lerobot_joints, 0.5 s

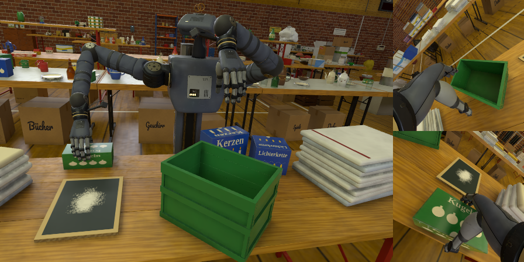R joints 56 118 -91 117 113 -21 -19, 311 -506 58, -2 14 -99, 100 3 -1, 96, tips 15 -21 118, 21 114 119, 4 115 120, -13 115 116, -28 113 96. L joints 108 4 -72 67 66 -97 59, 610 -42 391, 0 0 -100, -100 0 0, 96, tips 15 12 123, 21 -106 124, 4 -106 125, -13 -107 122, -28 -104 102. Torso joints 610. Camera 1346 -298 571, -90 22 -37, 21 98 7
{"right_j1.pos": 56.5, "right_j2.pos": 118.3, "right_j3.pos": -91.0, "right_j4.pos": 117.4, "right_j5.pos": 113.5, "right_j6.pos": -20.8, "right_j7.pos": -19.4, "right_grip.pos": 100, "right_thumb_x.pos": 14.9, "right_thumb_y.pos": -20.6, "right_thumb_z.pos": 117.9, "right_index_x.pos": 21.1, "right_index_y.pos": 114.0, "right_index_z.pos": 119.2, "right_middle_x.pos": 4.1, "right_middle_y.pos": 115.1, "right_middle_z.pos": 120.4, "right_ring_x.pos": -12.6, "right_ring_y.pos": 115.1, "right_ring_z.pos": 116.3, "right_little_x.pos": -28.4, "right_little_y.pos": 112.8, "right_little_z.pos": 96.1, "left_j1.pos": 108.1, "left_j2.pos": 4.1, "left_j3.pos": -72.4, "left_j4.pos": 67.3, "left_j5.pos": 66.3, "left_j6.pos": -96.8, "left_j7.pos": 58.9, "left_grip.pos": 100, "left_thumb_x.pos": 15.1, "left_thumb_y.pos": 12.0, "left_thumb_z.pos": 123.1, "left_index_x.pos": 21.1, "left_index_y.pos": -105.7, "left_index_z.pos": 124.2, "left_middle_x.pos": 4.0, "left_middle_y.pos": -106.2, "left_middle_z.pos": 125.3, "left_ring_x.pos": -12.5, "left_ring_y.pos": -106.9, "left_ring_z.pos": 121.5, "left_little_x.pos": -28.1, "left_little_y.pos": -104.4, "left_little_z.pos": 102.2, "t1.pos": 609.7}

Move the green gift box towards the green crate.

{"right_j1.pos": 56.3, "right_j2.pos": 118.5, "right_j3.pos": -90.8, "right_j4.pos": 117.7, "right_j5.pos": 113.2, "right_j6.pos": -20.6, "right_j7.pos": -19.2, "right_grip.pos": 100, "right_thumb_x.pos": 14.8, "right_thumb_y.pos": -20.8, "right_thumb_z.pos": 117.8, "right_index_x.pos": 21.1, "right_index_y.pos": 108.1, "right_index_z.pos": 121.7, "right_middle_x.pos": 4.1, "right_middle_y.pos": 109.2, "right_middle_z.pos": 122.4, "right_ring_x.pos": -12.6, "right_ring_y.pos": 108.0, "right_ring_z.pos": 118.4, "right_little_x.pos": -28.4, "right_little_y.pos": 109.8, "right_little_z.pos": 98.7, "left_j1.pos": 108.1, "left_j2.pos": 4.2, "left_j3.pos": -72.4, "left_j4.pos": 67.4, "left_j5.pos": 66.3, "left_j6.pos": -96.8, "left_j7.pos": 58.9, "left_grip.pos": 100, "left_thumb_x.pos": 15.1, "left_thumb_y.pos": 12.0, "left_thumb_z.pos": 123.1, "left_index_x.pos": 21.1, "left_index_y.pos": -105.7, "left_index_z.pos": 124.2, "left_middle_x.pos": 4.0, "left_middle_y.pos": -106.2, "left_middle_z.pos": 125.3, "left_ring_x.pos": -12.5, "left_ring_y.pos": -106.9, "left_ring_z.pos": 121.5, "left_little_x.pos": -28.1, "left_little_y.pos": -104.4, "left_little_z.pos": 102.2, "t1.pos": 609.7}
